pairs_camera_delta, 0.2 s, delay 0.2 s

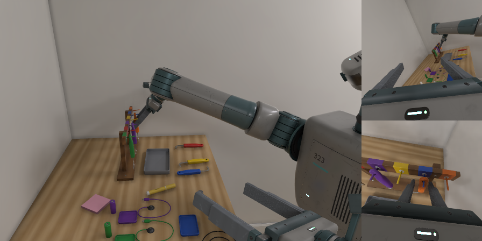R -226 17 1343, -65 72 26, -8 -40 91, 46. L 86 138 497, -62 -25 75, 77 4 64, 128. Base. Camera 1495, 1 -92 -40

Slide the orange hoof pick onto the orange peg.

R: position x=-1 y=+0 z=+0 rotation rx=+0.0 ry=+0.0 rz=+0.0 grip=-34 | L: position x=+0 y=+0 z=+0 rotation rx=+0.1 ry=+0.0 rz=+0.1 | base forward=+0 left=+0 turn_left=+0.0
